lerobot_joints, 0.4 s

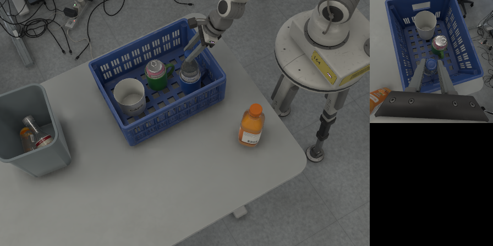R joints -121 -24 -136 133 70 -16 103, 460 -162 238, 51 -19 -84, -34 -94 0, 30. Torso joints 329. Camera 820 557 1439, -17 -38 -91, -88 48 -4
{"j1.pos": -121.2, "j2.pos": -24.1, "j3.pos": -136.4, "j4.pos": 133.4, "j5.pos": 70.4, "j6.pos": -15.9, "j7.pos": 102.8, "grip.pos": 38, "t1.pos": 328.9}

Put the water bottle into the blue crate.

{"j1.pos": -120.2, "j2.pos": -25.9, "j3.pos": -135.0, "j4.pos": 133.6, "j5.pos": 67.0, "j6.pos": -17.7, "j7.pos": 105.4, "grip.pos": 0, "t1.pos": 329.1}
